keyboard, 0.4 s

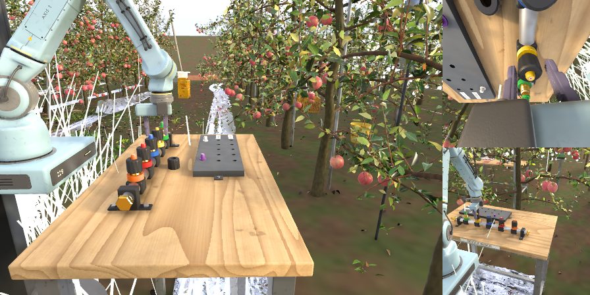R -180 213 848, 0 100 0, -98 0 -20, 43. Camera 1155, 0 30 95, 100 0 0

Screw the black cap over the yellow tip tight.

> a11 w12 q49
